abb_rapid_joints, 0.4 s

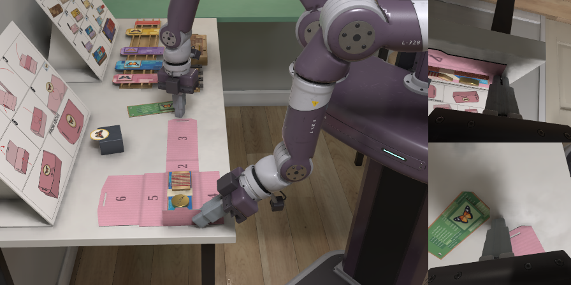R joints 64 28 40 94 0 19 -96, 216 -505 13, -1 1 -100, -53 85 1, 0. L joints -45 42 37 95 7 -44 -1, 432 -154 20, 60 -48 -64, 62 79 -1, 2. Torso joints 674. Base. Camera 874 397 726, -53 -61 -59, -76 65 1
T_ROB_R: MoveAbsJ [63.8,28.2,39.9,93.6,0.0,18.9,-95.6], vmax, fine, tool0;
T_ROB_R: g_MoveTo 0.0;
T_ROB_L: MoveAbsJ [-44.7,42.4,36.9,94.5,6.9,-44.2,-0.5], vmax, fine, tool0;
T_ROB_L: g_MoveTo 1.5;
Set_torso [673.7];
Set_base [0.0,0.0,0.0];

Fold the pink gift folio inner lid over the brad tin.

T_ROB_R: MoveAbsJ [63.8,28.3,39.8,93.6,0.0,18.9,-95.6], vmax, fine, tool0;
T_ROB_R: g_MoveTo 0.1;
T_ROB_L: MoveAbsJ [-45.0,42.3,37.0,94.7,7.1,-44.3,-0.5], vmax, fine, tool0;
T_ROB_L: g_MoveTo 0.0;
